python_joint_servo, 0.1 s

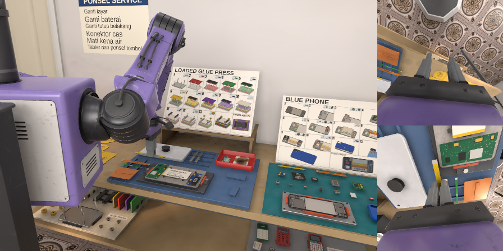R joints 135 16 13 104 135 43 122, 498 -231 66, 1 1 -100, -96 29 0, 9. L joints 113 37 70 132 75 88 -115, 327 73 141, 0 0 -100, 0 100 0, 40. Torso joints 773. Camera -515 -399 527, 95 2 -32, 2 -100 1
right.servo_j([2.351, 0.273, 0.226, 1.811, 2.354, 0.751, 2.130])
right.gripper.move(0.009)
left.servo_j([1.978, 0.638, 1.226, 2.307, 1.309, 1.529, -2.002])
left.gripper.move(0.040)
torso.move(0.773)

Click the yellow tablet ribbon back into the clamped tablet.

right.servo_j([2.455, 0.361, 0.099, 1.955, 2.330, 0.681, 2.085])
right.gripper.move(0.000)
left.servo_j([1.979, 0.638, 1.225, 2.308, 1.308, 1.529, -2.001])
